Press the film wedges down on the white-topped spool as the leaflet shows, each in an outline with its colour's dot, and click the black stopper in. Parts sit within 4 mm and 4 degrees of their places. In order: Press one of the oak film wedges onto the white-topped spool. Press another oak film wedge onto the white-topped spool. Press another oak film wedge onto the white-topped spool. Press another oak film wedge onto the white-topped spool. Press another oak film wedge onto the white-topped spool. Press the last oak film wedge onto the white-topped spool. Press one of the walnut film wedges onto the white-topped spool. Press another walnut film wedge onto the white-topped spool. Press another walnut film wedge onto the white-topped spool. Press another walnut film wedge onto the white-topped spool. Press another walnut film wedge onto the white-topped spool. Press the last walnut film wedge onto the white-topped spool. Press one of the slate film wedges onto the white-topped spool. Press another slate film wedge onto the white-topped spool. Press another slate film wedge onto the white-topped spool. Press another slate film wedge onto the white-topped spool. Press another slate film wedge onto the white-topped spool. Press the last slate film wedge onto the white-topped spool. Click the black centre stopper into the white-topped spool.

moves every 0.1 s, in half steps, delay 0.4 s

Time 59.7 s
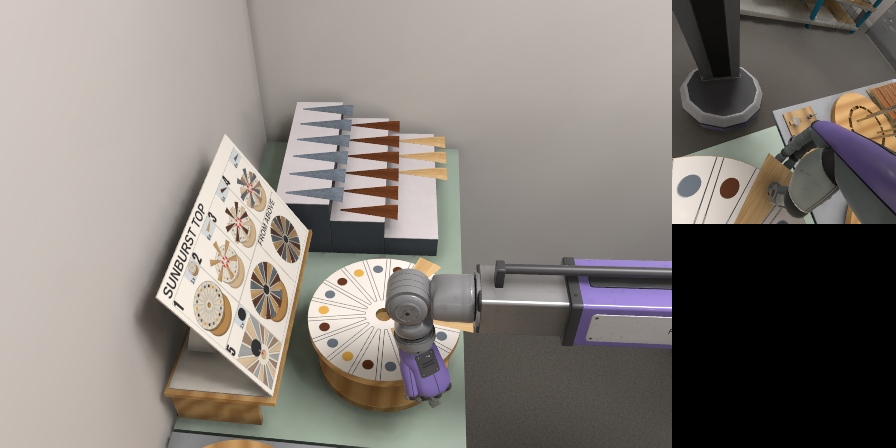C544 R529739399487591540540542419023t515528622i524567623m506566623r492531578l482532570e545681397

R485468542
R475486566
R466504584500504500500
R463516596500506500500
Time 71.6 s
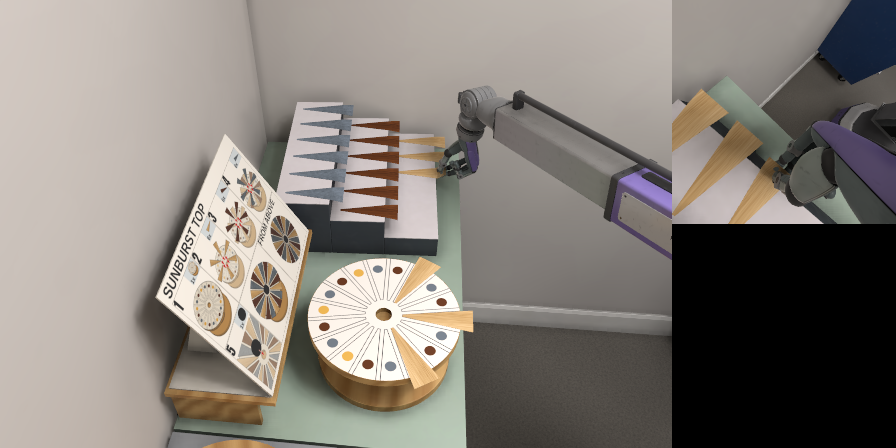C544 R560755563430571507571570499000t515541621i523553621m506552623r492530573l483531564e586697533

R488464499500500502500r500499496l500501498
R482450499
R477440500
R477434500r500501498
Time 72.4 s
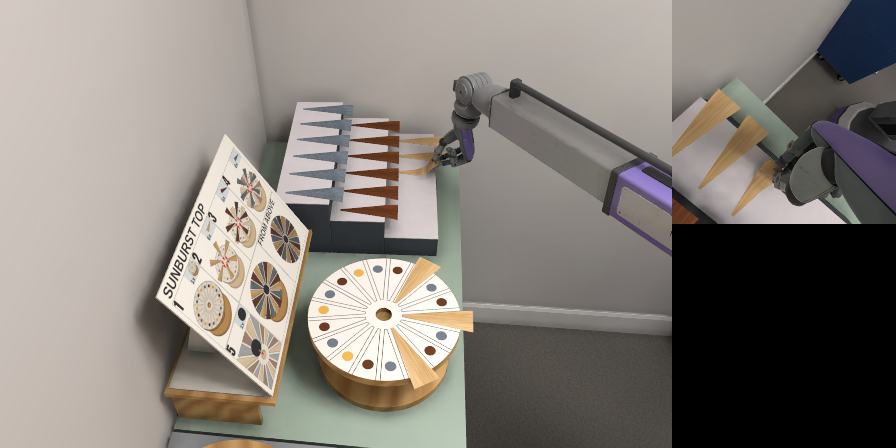C544 R555745563429570506571571499000t515542621i523553621m506552623r492528566l483531557e584689534

R504388499
R504384499
R502410499
R500452498
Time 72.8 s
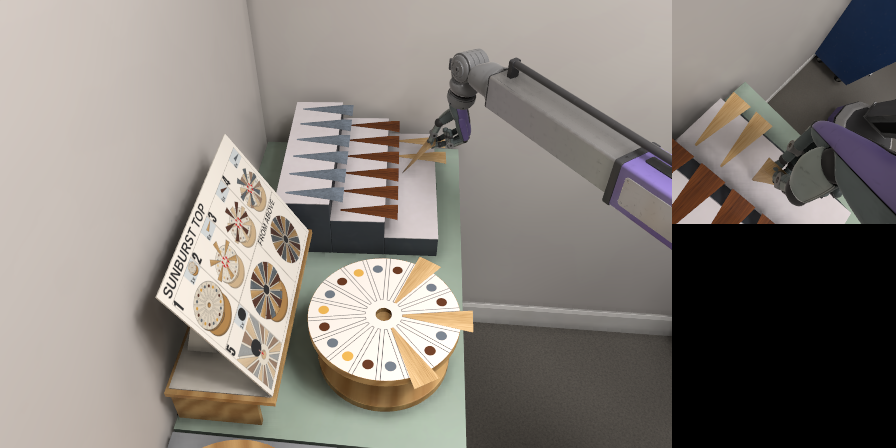C544 R552729563429570507571571499000t515542621i523553621m506552623r492529565l483531557e580677534

hold
hold
hold
R498498475
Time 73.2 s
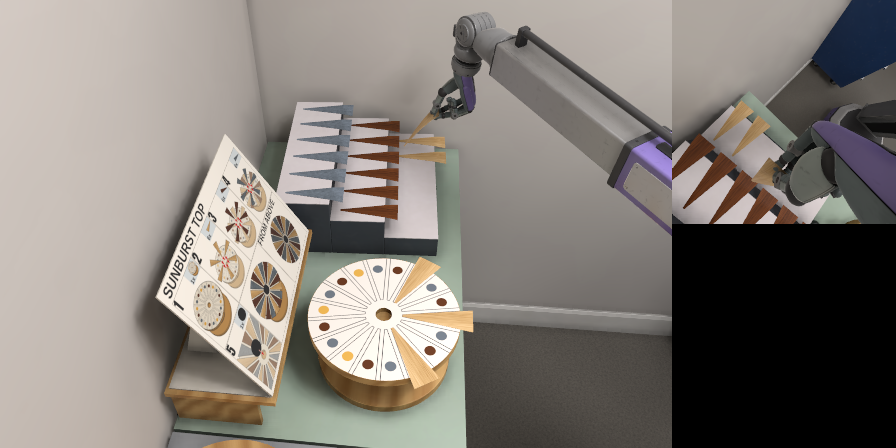C544 R553710563429570507571571499000t515542621i523553621m506552623r492529564l483531557e580658534

R496498451
R492498426
R489498413t499512495m499490495r499500498
R487498404
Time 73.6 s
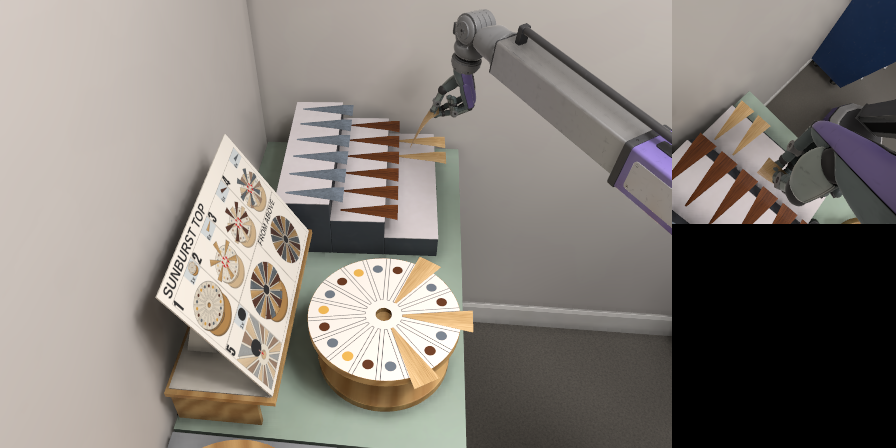C544 R553709563429570507570571499000t515542621i523553621m506552623r492529564l483531557e580657534

R489498404
R490498409
R491498415
R492498434
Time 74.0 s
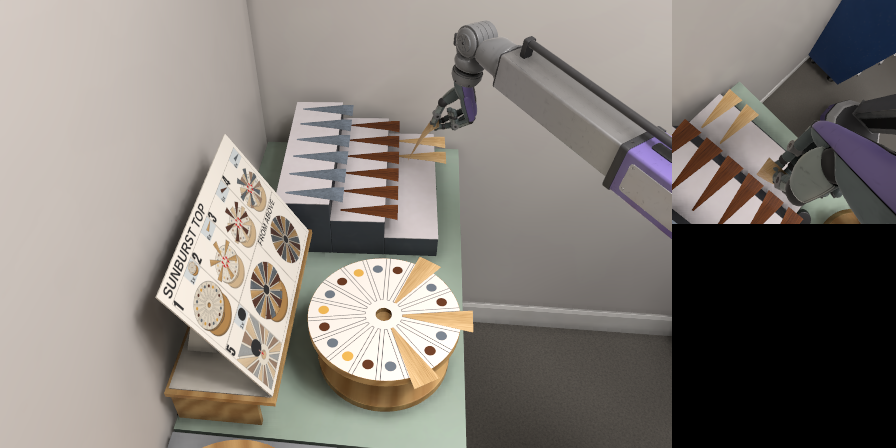C544 R551709548429570507570571499000t514542621i523553621m505551623r492529564l483531557e580657522

R495498455
hold
hold
R502498499
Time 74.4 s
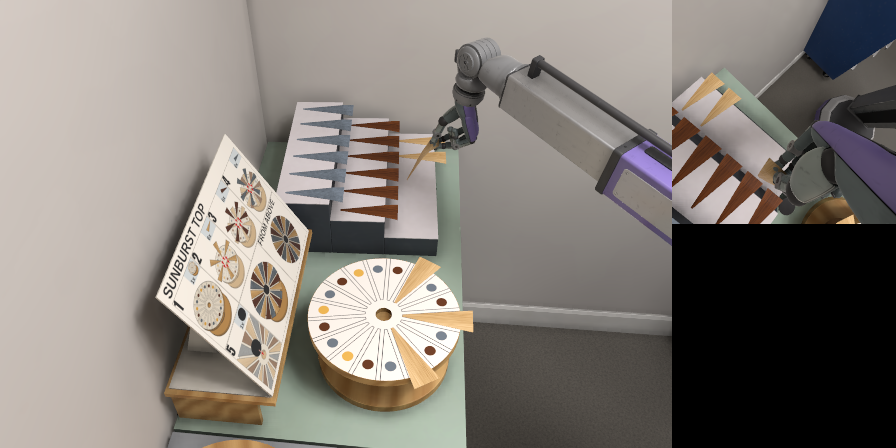C544 R549709531429570507570571499000t514541621i523553621m504551623r492529564l483531557e579657505

hold
hold
R500500500 B501497500
B502487500
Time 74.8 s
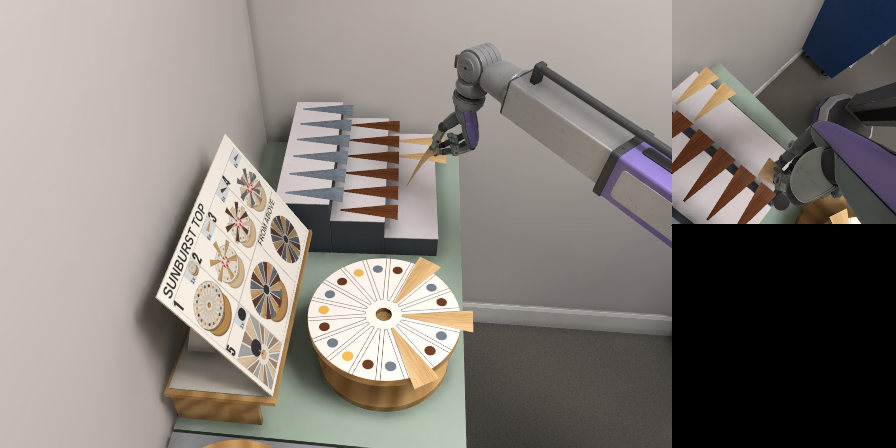C544 R548709527429570507570571499000t514541621i523553621m504551623r492529564l483531557e579657500

B504473500
B506460500
B508451500
B509444501
B509442501
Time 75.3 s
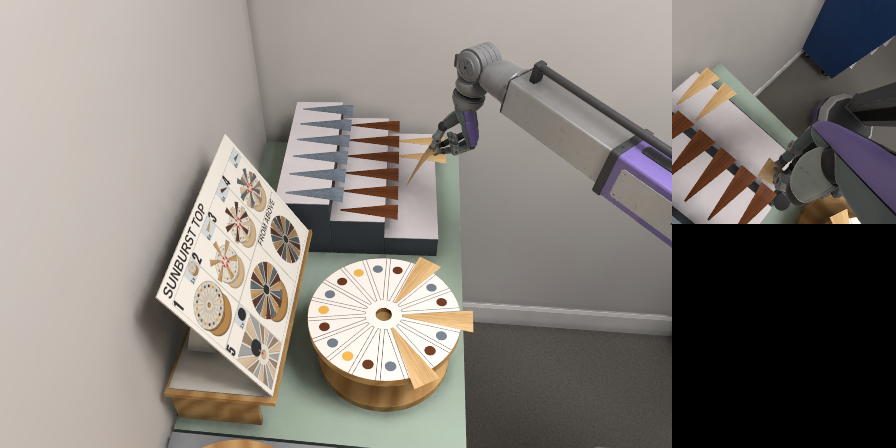C544 R548709528429570507570571499000t514541621i523553621m504551623r492529564l483531557e579657502

Rt499512495m501490494 B509442500
B509448500
B507456500
B505467500
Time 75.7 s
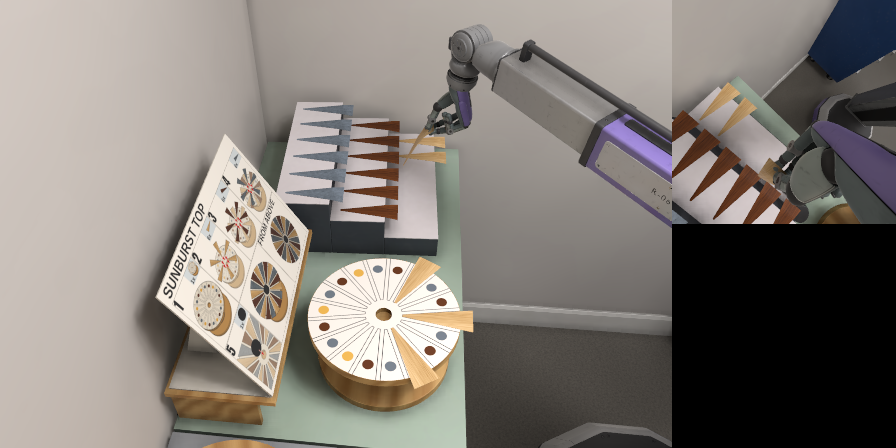C544 R548709549429570507570571499000t514541621i523553621m504551623r492529564l483531557e578657523

R502494492 B503479500
hold
hold
hold
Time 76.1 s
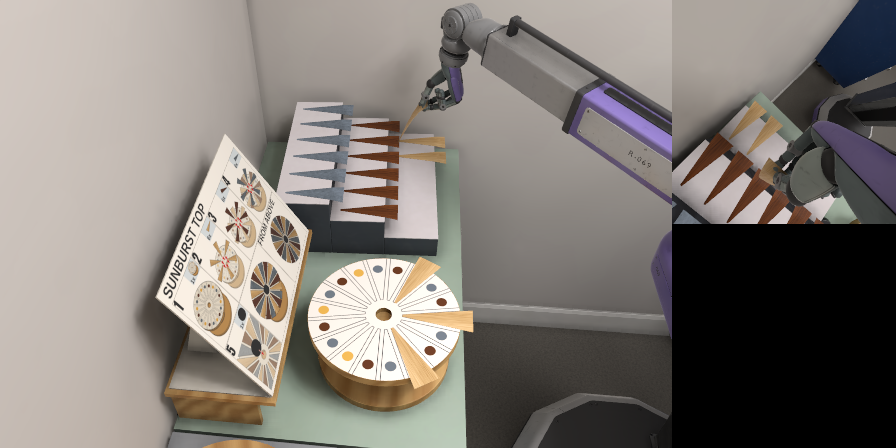C544 R547710573429570506570571499000t514541622i523553621m504551623r492529564l483531557e577657546

hold
hold
hold
hold
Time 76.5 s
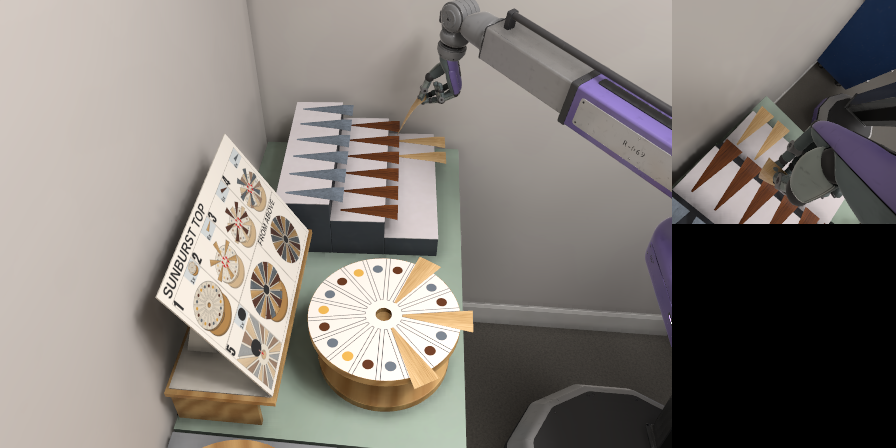C544 R547709577429570506570571499000t514541622i523553621m504551623r492529564l483531557e577657551

R492496465500494500500t498511496
R482494432500482498500
R470490398501454496500
R464488381501424494500
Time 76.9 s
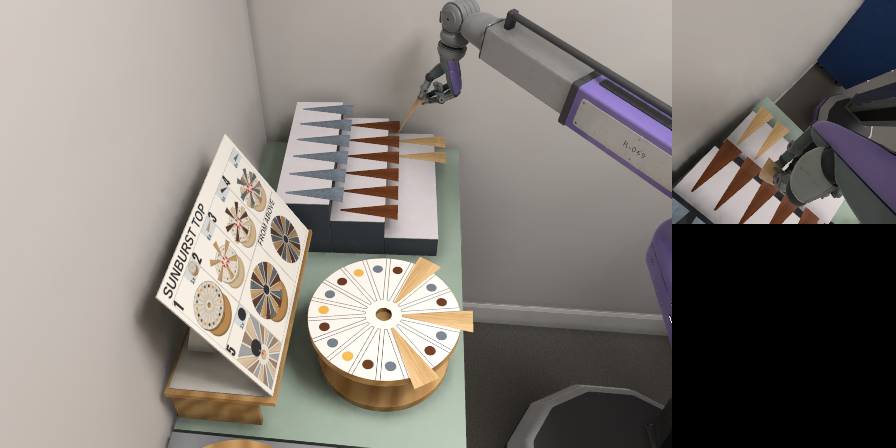C544 R547709578429570506570571499000t514541622i523553621m504551623r492529564l483531557e577657551

R460488374502402492500
R456490373504392491500
R455490379504390493500
R456490381506388493500
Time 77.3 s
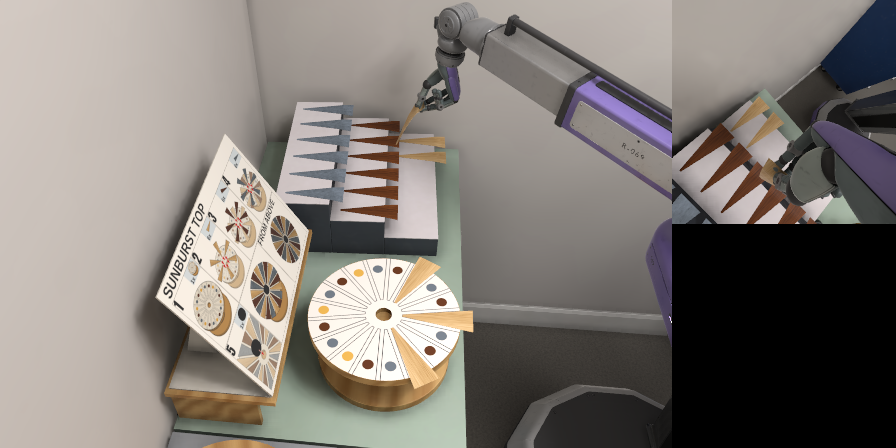C544 R544708566430571497571570509000t513541622i523553621m504551622r492529564l483531557e575657542

R457490384507388496500
R457490384507388498500
R457492386509390498500
R457492384508390500500
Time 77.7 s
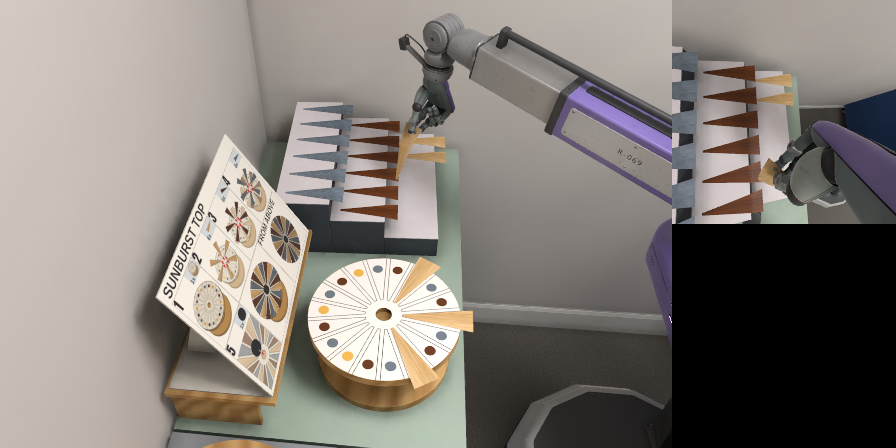C544 R536707539453576455551565557000t513541622i523553621m504551622r492529564l483531557e566655526

R460492382508390502500
R462492381507388506500
R463492379506388508500
R464492375504388507500
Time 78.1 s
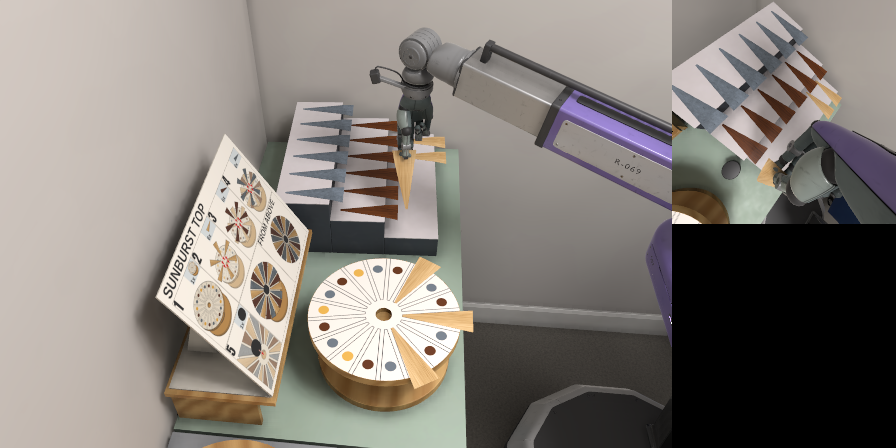C544 R529705515498580440497560580000t513541622i523553621m504551622r492529564l483531557e554653509

R464494373504390509500
R465494371501390511500
R468494368499390510500
R469496364498390510500
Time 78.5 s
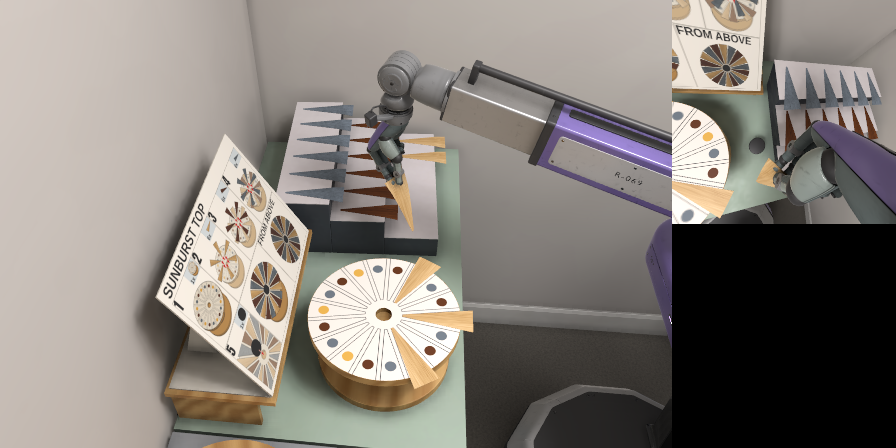C544 R522704492538584460439555557000t513541622i523553621m504551622r492529564l483531557e545652488

R469498362496392509500
R470498360494396509500
R472500367494406507500
R473504378493422504500
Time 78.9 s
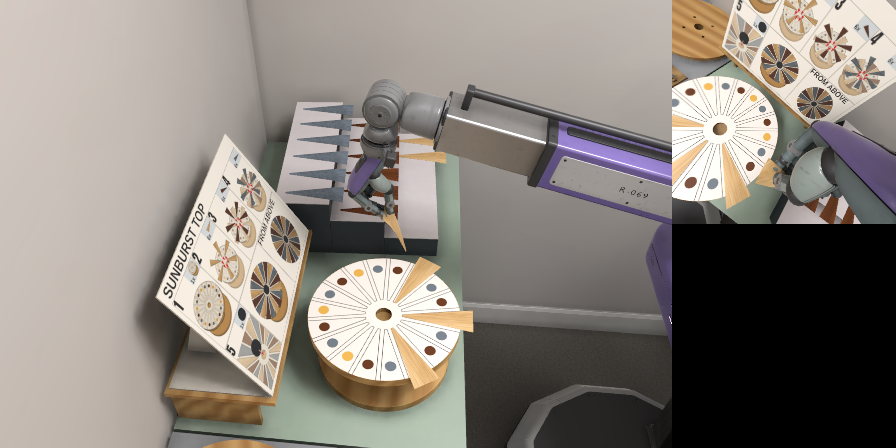C544 R515703467550587498413550499000t513541622i523553621m504551622r492529564l483531557e538651466

R476512399495452503500t498512495i499493498m501491495
R477518420
R479528445
R477534461m500492496
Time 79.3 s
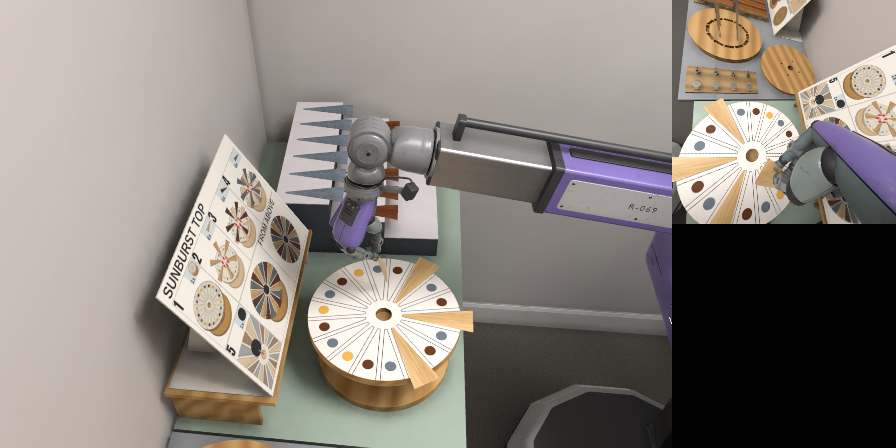C544 R508703440535589528434545440000t513541622i523553621m504551622r492529564l483531557e531651444

R475538467498500501500
R473534466498500501500
R475534467
R477532469
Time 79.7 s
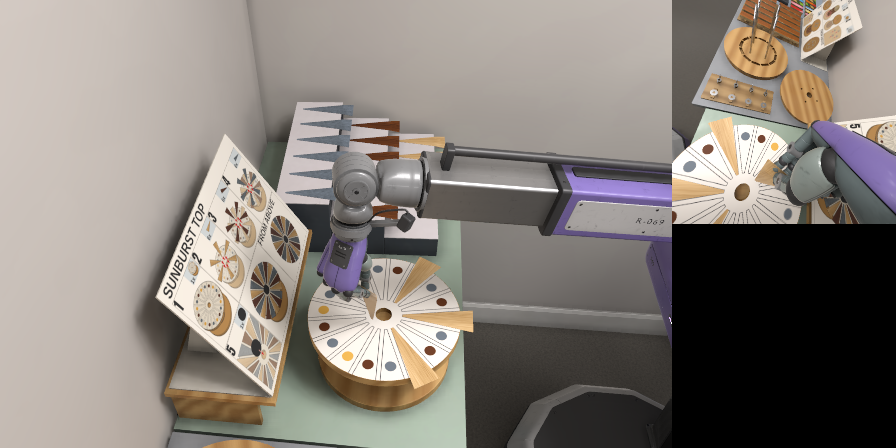C544 R503707423527590534448543426000t513541622i523552620m506551623r492529564l483531557e526654430

R483524479
R491514487
R497506495
hold
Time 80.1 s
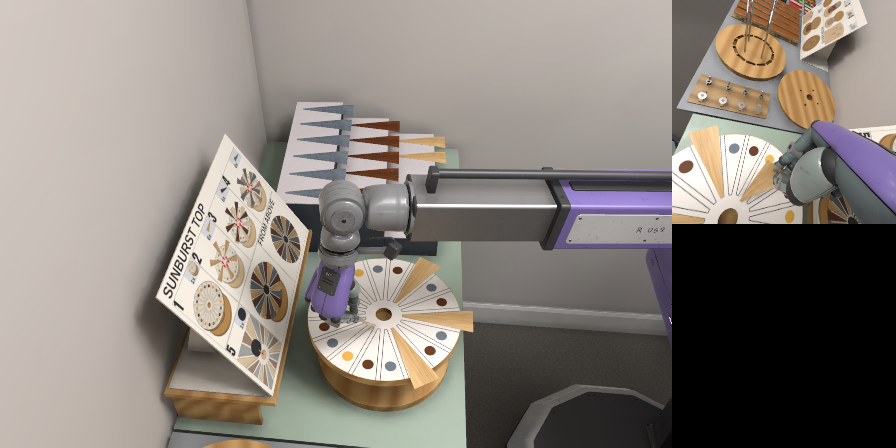C544 R497715416527590533448543426000t513541622i523552620m506551623r492529564l483531557e520660424

R502498500
Rt499513494i499496498
hold
hold
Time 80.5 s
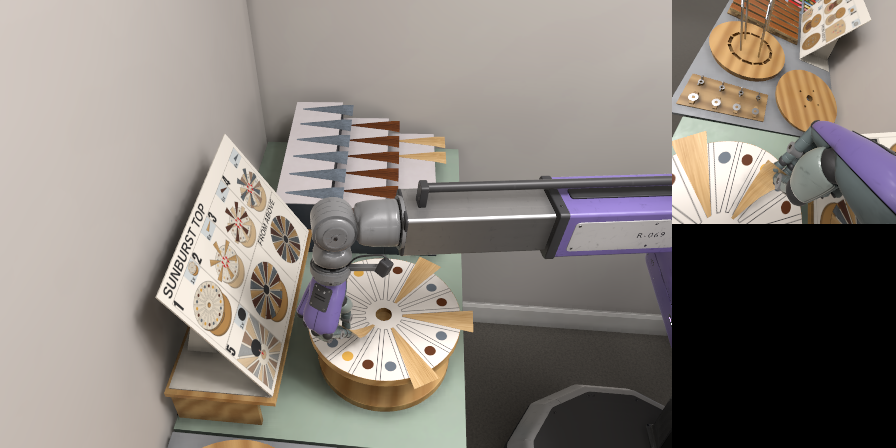C544 R495719413527590533448543426000t513541622i523552620m506551623r492529564l483531557e518664421

hold
hold
R505496505
hold
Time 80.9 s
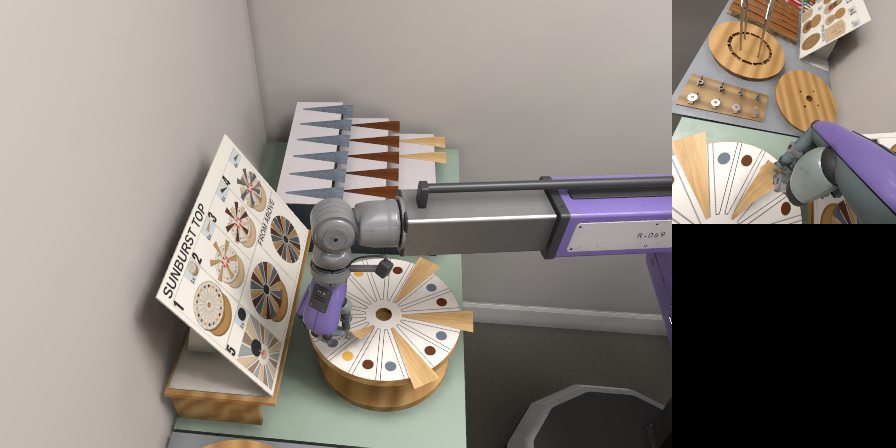C544 R494719412527591533448542426000t513541622i523552620m506551623r492529564l483531557e518664421

hold
hold
R495510495502504500500
R491522487501506502500t500513495m499491495
R489528485
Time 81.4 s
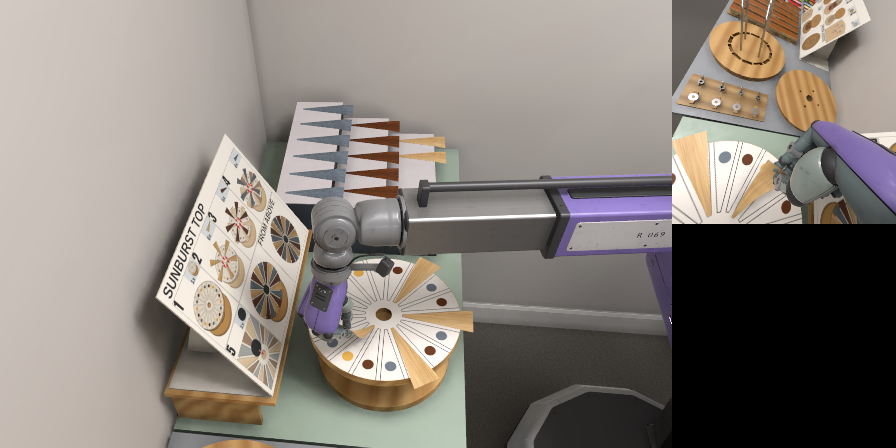C544 R495719413527591533448542426000t513541622i523552620m506551623r492529564l483531557e518663422

R491526487
R492528490
R494530490
R496532493
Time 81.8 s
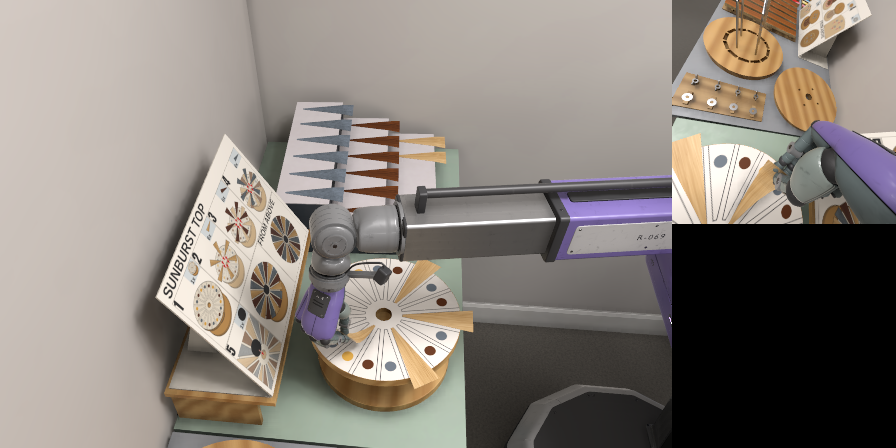C544 R493722411527590533446543428000t514541622i523552620m506551623r492529564l483531557e517665420

R496534493
R496536493
R496532493t500510496i500497499m499493496r500500499
R499520496t500503499i500499500m500498499
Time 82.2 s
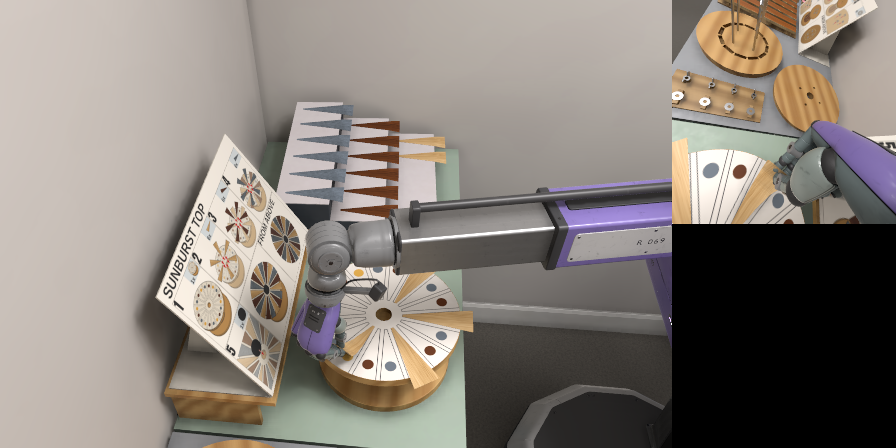C544 R491728409527591533445542428000t514541622i523552620m506551623r492529564l483531557e515671418

Rt500499500i500501500m500501500r499500500l499500500
R504498501r499500500l499500500
Rt500499500i500501500m500501500r500500499l501500500
Ri500501500m500502500r501500500l501500500
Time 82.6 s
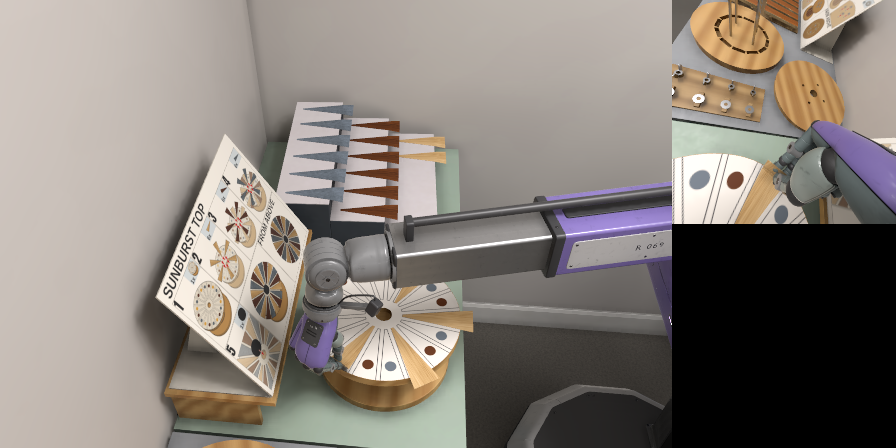C544 R490735407527590533446543428000t513541622i523552620m506551623r492529564l483531557e514677416

Rt500497500i500503501m500504500
Rt500494500i500507502m500510500r500500503l500500502
Rt501491500i501510502m500515500r500499505l500500508
Ri500511501m500515499r499502508l500500510
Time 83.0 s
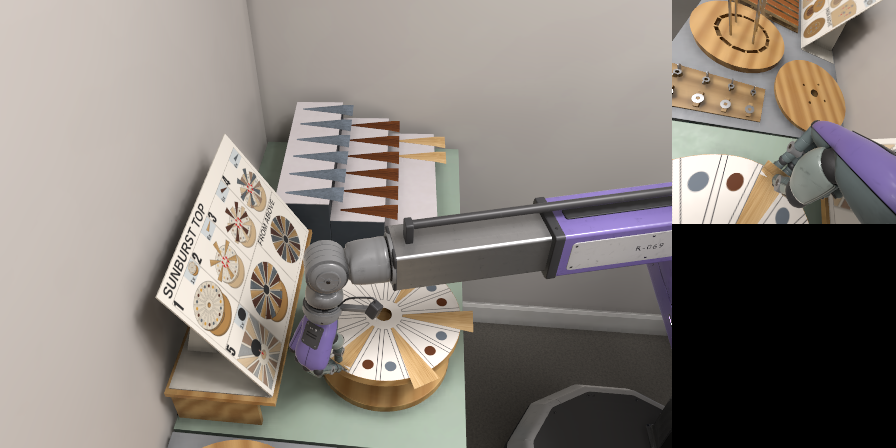C544 R490736407527591533446542428000t513539622i523553621m506552623r492528564l482531556e514678416

Rt501496500i500509501m500505500r499501506l500500505
Ri500504500l500500505
R501500502i500499500m500497501r500501503l500500504
R500514500r500501503
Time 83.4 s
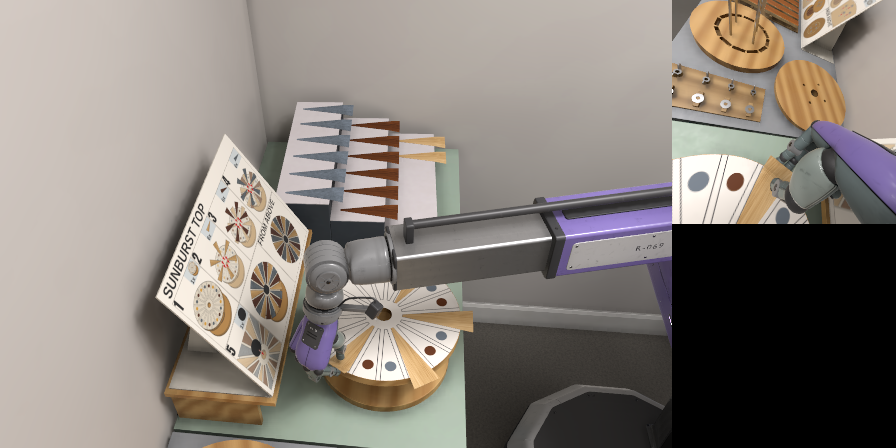C544 R490736407527591533445542428017t514532622i523562623m506565623r492528569l482531561e514678416

R500528500r500501502l500501502
R500522500r500501502l501501502
R500508500
R492496490l500501502
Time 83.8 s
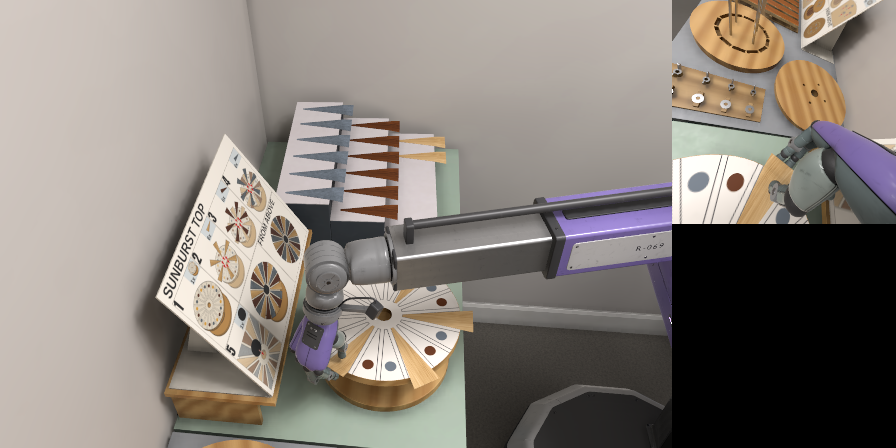C544 R490736407527591533446542428023t514529622i523567623m506567623r492530575l482531567e514678416

R485486480501500502500
R486462482
R495442495
R507436506
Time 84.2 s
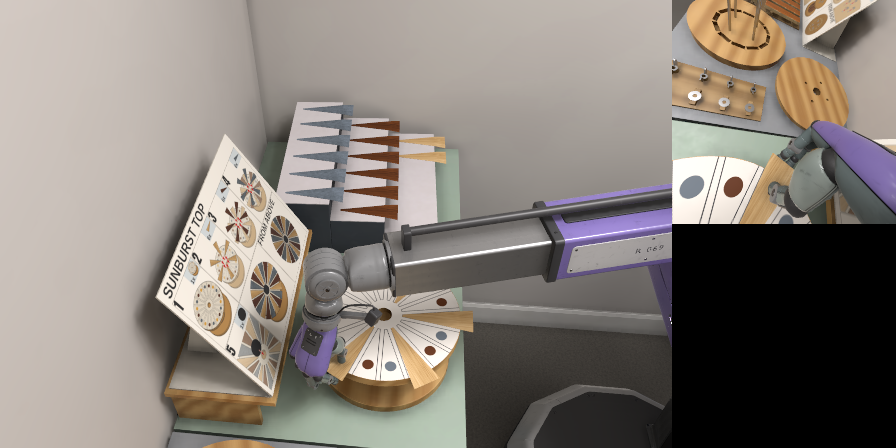C544 R490739406527591533446542428024t514527622i523566623m506566623r492531578l482532569e513681415

R514446516
R528466534
R542486554
R557504574
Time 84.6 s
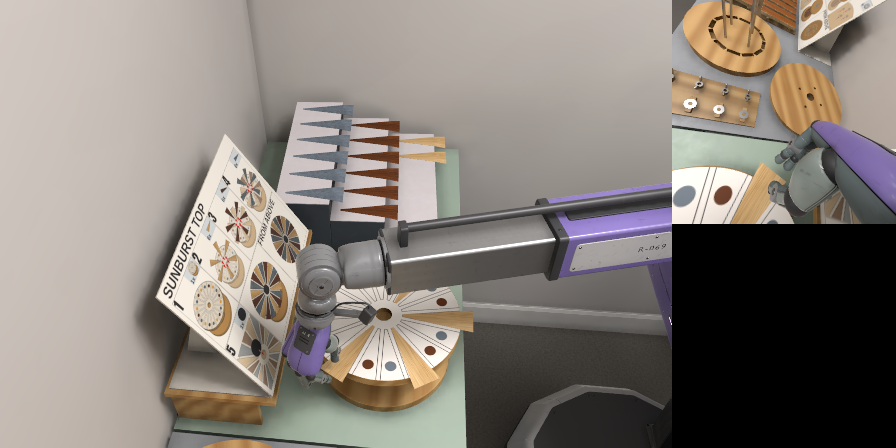C544 R487732403526591533445542428023t515529622i523566623m506566623r492531578l482532570e511676412

R566516583
R570524582
R567530571
R551536550
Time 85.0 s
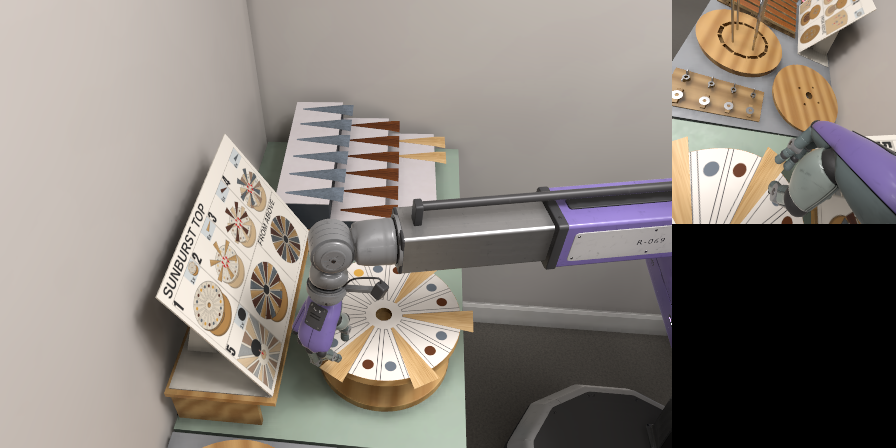C544 R493726411526591533445542428023t515529622i523566623m506566623r492531578l482532570e516670418

R534536529
R517522513
R505506503
R485494486i501501500
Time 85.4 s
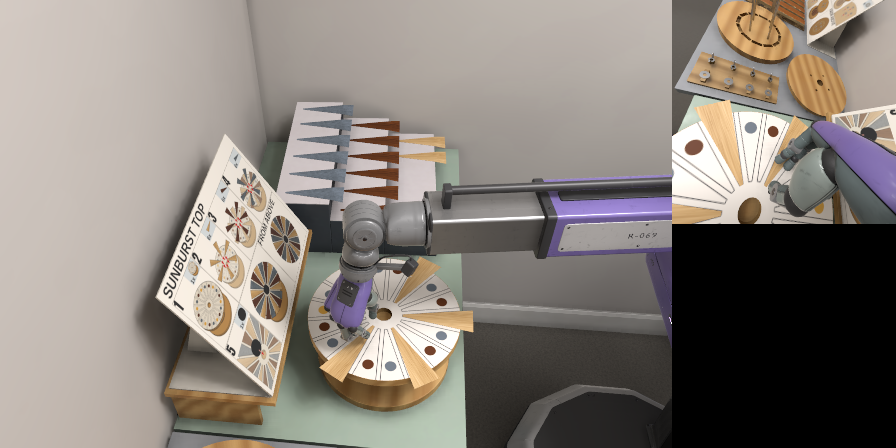C544 R506732426526591533445542428023t515529622i523566623m506566623r492531578l482532570e529674431

R471484470i501502500
R474494473m501501500
R489510487
R500514498
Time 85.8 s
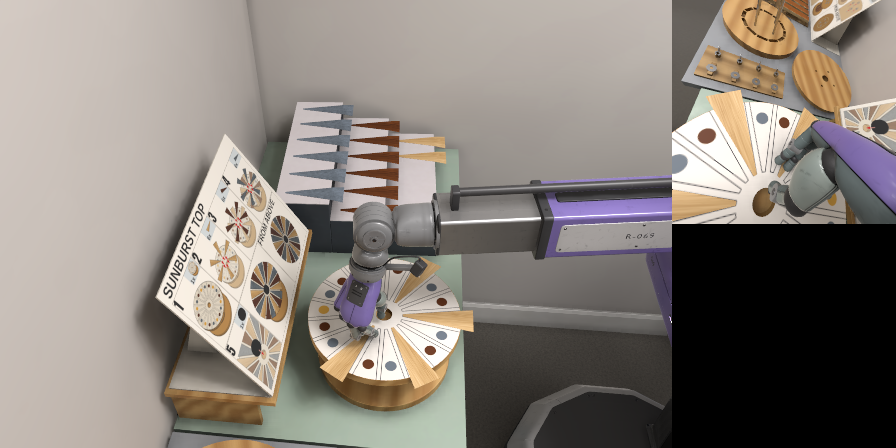C544 R509735428526591533445542428021t515529622i523564623m506565623r492531578l482532570e534678434

R500504500i500501500
R485492488
R469484476m499502501
R474494479
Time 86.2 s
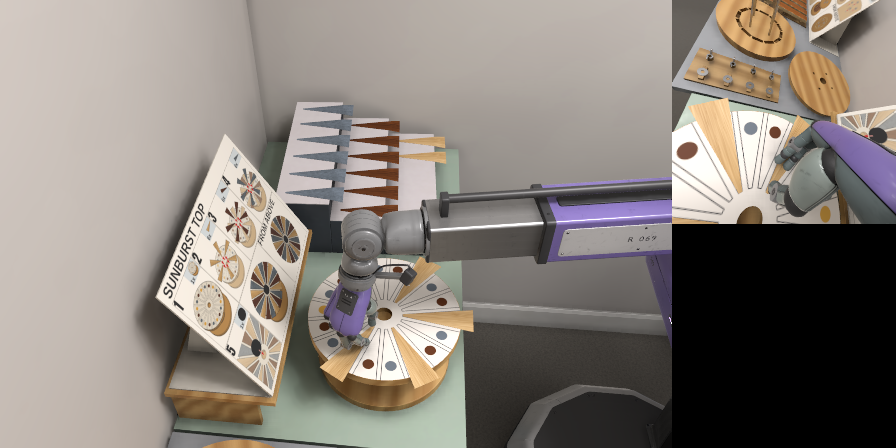C544 R504735423526591533445542428021t515529622i524565623m507565623r492531578l482532570e529677430

R490512491
R502514500m500499500
R500504500m501500500
R491494487m501501500
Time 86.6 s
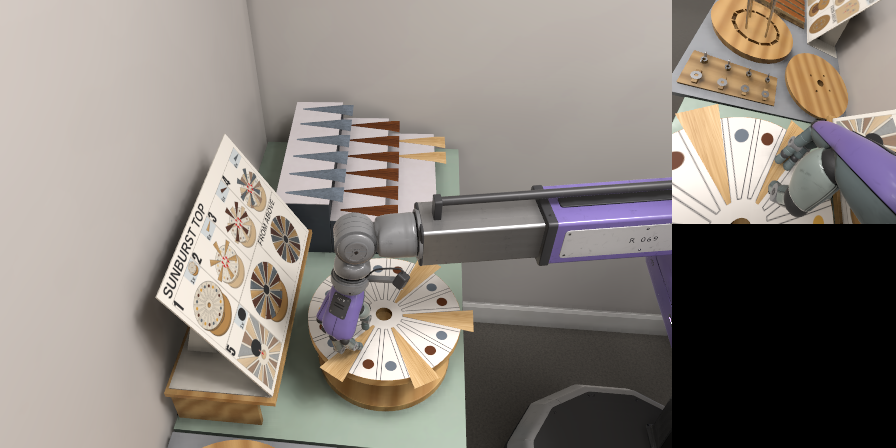C544 R500734420526591533445542428022t515529622i524566623m506566623r492531578l482532570e526677428

R482484475
R483494477
R494510492
R502514500
